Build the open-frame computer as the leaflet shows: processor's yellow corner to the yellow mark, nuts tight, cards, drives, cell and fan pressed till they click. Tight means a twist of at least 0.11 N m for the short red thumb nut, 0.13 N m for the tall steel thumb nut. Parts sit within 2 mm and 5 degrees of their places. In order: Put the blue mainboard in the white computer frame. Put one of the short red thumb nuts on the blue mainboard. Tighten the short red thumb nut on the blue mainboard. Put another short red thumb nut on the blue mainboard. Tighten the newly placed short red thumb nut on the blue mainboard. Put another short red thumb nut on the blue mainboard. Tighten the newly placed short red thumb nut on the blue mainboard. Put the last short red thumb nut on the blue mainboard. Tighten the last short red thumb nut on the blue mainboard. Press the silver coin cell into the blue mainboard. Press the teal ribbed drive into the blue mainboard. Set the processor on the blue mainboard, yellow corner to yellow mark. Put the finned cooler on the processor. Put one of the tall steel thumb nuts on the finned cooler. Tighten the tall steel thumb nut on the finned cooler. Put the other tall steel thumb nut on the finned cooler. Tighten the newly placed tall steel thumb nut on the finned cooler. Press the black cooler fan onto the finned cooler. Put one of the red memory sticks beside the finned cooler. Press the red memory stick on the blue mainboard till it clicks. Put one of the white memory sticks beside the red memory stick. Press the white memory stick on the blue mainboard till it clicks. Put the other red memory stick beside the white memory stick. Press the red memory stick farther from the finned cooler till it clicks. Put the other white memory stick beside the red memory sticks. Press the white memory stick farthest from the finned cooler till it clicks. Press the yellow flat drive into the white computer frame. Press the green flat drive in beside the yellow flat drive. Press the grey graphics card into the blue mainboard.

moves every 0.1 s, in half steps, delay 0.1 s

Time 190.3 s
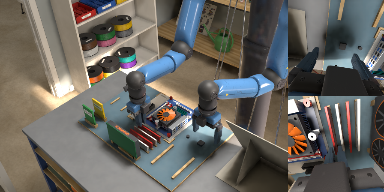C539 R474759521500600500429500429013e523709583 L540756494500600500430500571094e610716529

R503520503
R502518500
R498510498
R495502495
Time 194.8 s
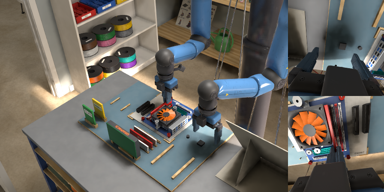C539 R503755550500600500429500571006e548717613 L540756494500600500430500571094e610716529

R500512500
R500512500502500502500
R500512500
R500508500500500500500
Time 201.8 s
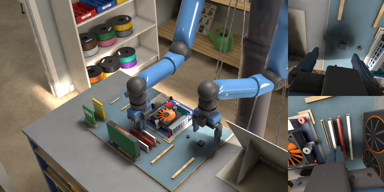C539 R475759512500600500426500433006e521706577 L540756494500600500430500571094e610716529

R528446547498556500500
R536446557498570500500
R541454563496578501500
R541464564491582502500
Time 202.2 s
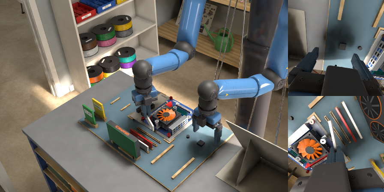C539 R481747523498600498404498472006e527710584 L540756494500600500430500571094e610716528

R541480564489584502500
R540494566490584498500
R542502567493584496500
R539508562495580495500
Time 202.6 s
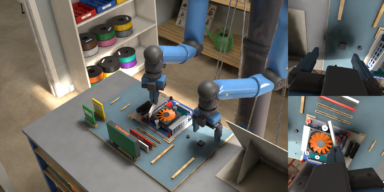C539 R490743537495600492406498535006e537715599 L540756494500600500430500571094e610716528

R530528548502562492500
R519548533506542491500
R509550516510522492500
R503542505510506492500
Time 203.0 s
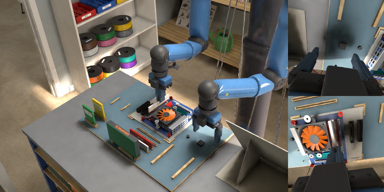C539 R496751547497600496429501570006e544717609 L540756494500600500430500571094e610716529

R500522498505500495500
hold
hold
hold
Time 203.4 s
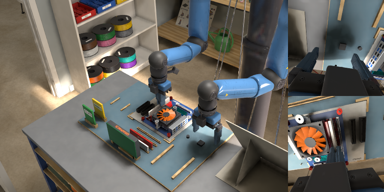C539 R496755546500600499430501571006e544717608 L540756494500600500430500571094e610716528

hold
R502504500
R502510500502500500500
R502512500
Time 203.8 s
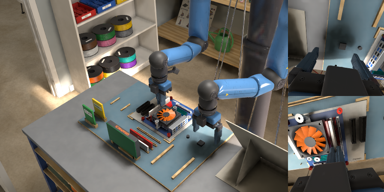C539 R497755547500600499429500571006e544717608 L540756494500600500430500571094e610716529

R500512500
R500512500
R502514502
hold
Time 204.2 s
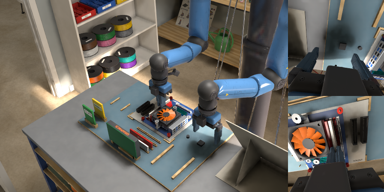C539 R497758546500600500430500571006e544717608 L540756494500600500430500571094e610716529

hold
hold
R500502502 L500500500
R500500502500500498510
R500500502502500498505
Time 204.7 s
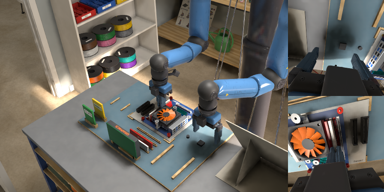C539 R497758546499600499429500571006e544717609 L540756494500600500430500571094e610716529

hold
R500500502
hold
R500498502500500500500
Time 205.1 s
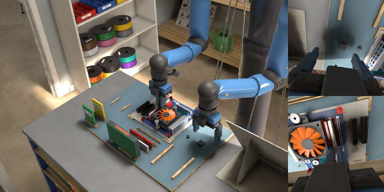C539 R497758547500600500429500571011e544717609 L540756494500600500430500571094e610716529

hold
R500490500
R498480500
R486482499
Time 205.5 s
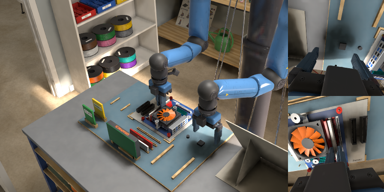C539 R497757547500600500429500571011e544717608 L540756494500600500430500571094e610716529

R476492499
R480504498
R490512500
R496514501
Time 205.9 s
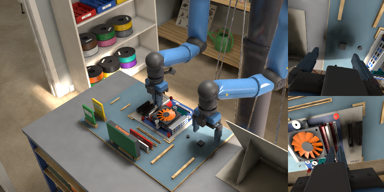C539 R493755546500600500429500571011e542716606 L540756494500600500430500571094e610716529

R500514500
R500516500
R500522500
R500526500
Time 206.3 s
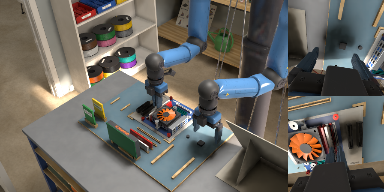C539 R492758547499600500429500571010e542716606 L540756494500600500430500571094e610716529

R500524500
hold
hold
hold
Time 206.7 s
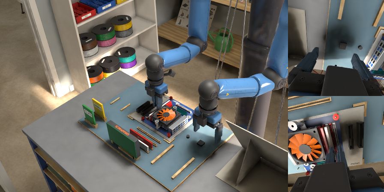C539 R492758547500600499429500571010e542716606 L541756494500600500430500571094e610716529

R500508500
R500494500502498500503
R495486493502492500500
R491480486500482500500
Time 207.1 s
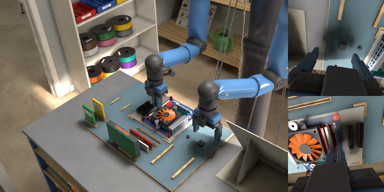C539 R492758546500600500429500570011e542717606 L540757494500600500430500571094e610716529

R482480471500462500500
R471482455500444500500
R462490442500430500500
R459498437500422500500
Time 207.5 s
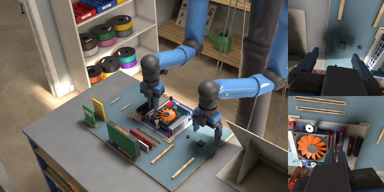C539 R487754539500600500409500542013e537715600 L540756494500600500430500571094e610716529

R457502437500420500500
R457504437498420500500
R459510437498422502500
R460516440498424502500
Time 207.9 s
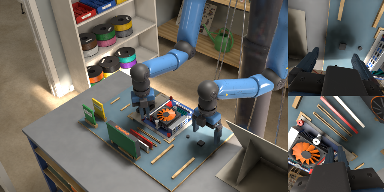C539 R477755525501600501401501483013e527711587 L540756494500600500430500571094e610716529

R461518444500426500500
R466518449500434500500
R476512462498452502500
R486506479498472502500
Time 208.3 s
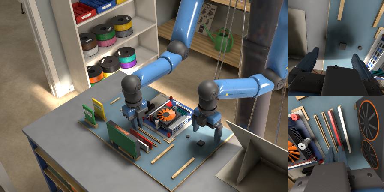C539 R469759513501600501423501436013e519705576 L540756494500600500430500571094e610716529

R494502490500488502500
hold
hold
hold
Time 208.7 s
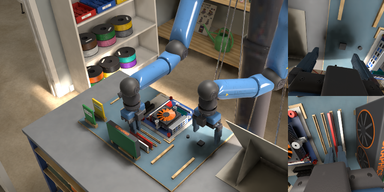C539 R468759511500600501429500429013e517703574 L540756494500600500430500571094e610716529

R508508494498500500500
R516516485
R515520487
R508520490
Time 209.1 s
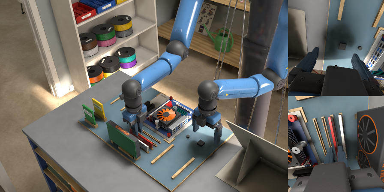C539 R470762509500600500429500429013e518703573 L540756494500600500430500571094e610716529

R502512492
R495502493
hold
hold
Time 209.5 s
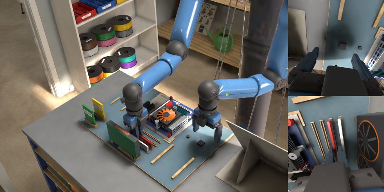C539 R470764507500600500429500429013e518703572 L540756494500600500430500571094e610716529

R500500502500500498487
hold
R500500500500500500500
hold
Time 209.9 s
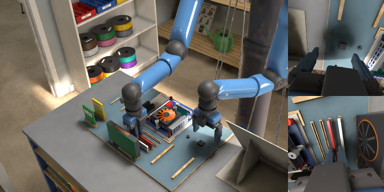C539 R470764507501600500429500429011e517702572 L540756494500600500430500571094e610716529

R502500500
hold
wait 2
R500484500
R502466502500504500500
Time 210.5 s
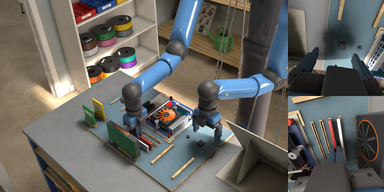C539 R470764507500600500429500430006e517702572 L540756494500600500430500571094e610716529

R499448514500518500500
R500442529500538500500
R500452545500560500500
R501470560500576498500
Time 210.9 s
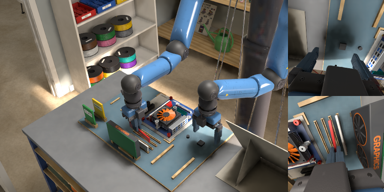C539 R470756509500600499422500437006e518704574 L540756494500600500430500571094e610716529

R502484566500584498500
R507490569502586498500
R517492569502584500500
R527492570500580500500
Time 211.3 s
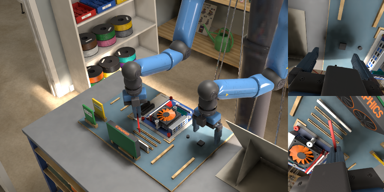C539 R471749522500600499400500490006e522709583 L540756494500600500430500571094e610716529

R542492569498576500500
R557492566496570501500
R572492561495556503500
R580496553495542503500
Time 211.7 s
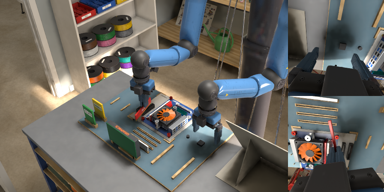C539 R478748537499600498412500548006e532714596 L540756494500600500430500571094e610716529

R565512537500524498500
R544530522506510493500
R521538509508504494500
R506536501
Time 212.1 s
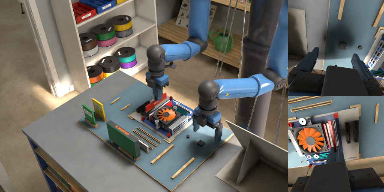C539 R494750548498600498429501570006e543717607 L540756494500600500430500571094e610716529

R500522500500500498500
R500506500
hold
hold
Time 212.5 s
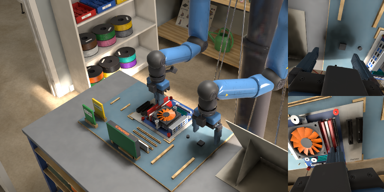C539 R495755548500600499429501571006e544717608 L540756494500600500430500571094e610716529

R502502500
R500506500502500500500
R500510502
R500512502
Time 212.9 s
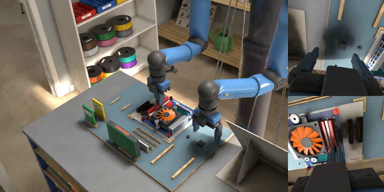C539 R495755548500600500429500571006e544717608 L540756494500600500430500571094e610716529

R502514500
R502512500
R502510500
hold
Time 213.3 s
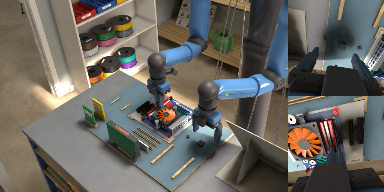C539 R495758548500600500429500571006e544717609 L540756494500600500430500571094e610716529

hold
R500502502
R500500502500498500510
R500498502500498500505
hold
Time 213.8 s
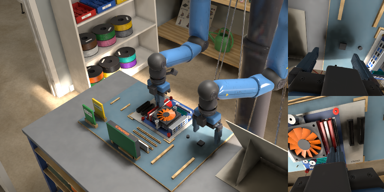C539 R495758548500600500429500571006e544717609 L540756494500600500430500571094e610716529

hold
hold
hold
hold
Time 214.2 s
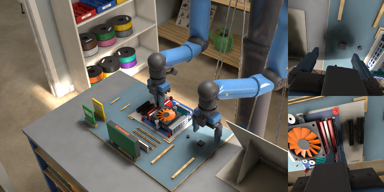C539 R495758549500600500429500570011e544717609 L540756494500600500430500571094e610716529

R500490500
R498480500
R486482499
R476492499
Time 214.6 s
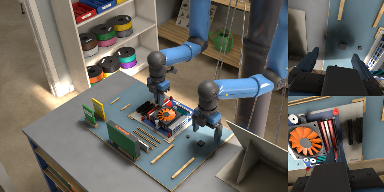C539 R495756548500600500429500570011e544717608 L540756494500600500430500571094e610716529

R480506498
R490514498
R498514502
R500512502
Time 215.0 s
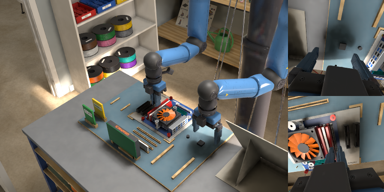C539 R491756548500600500429500570011e542717607 L540756494500600500430500571094e610716529

R500516500500502500500
R500522500
R500524502
R500522502502500500500
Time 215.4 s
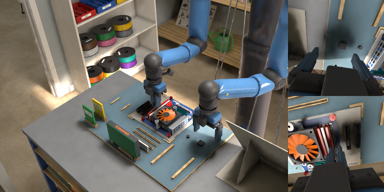C539 R491758548500600499429500571011e542716607 L541756494500600500430500571094e610716529

R500522502
hold
hold
hold
R500508502
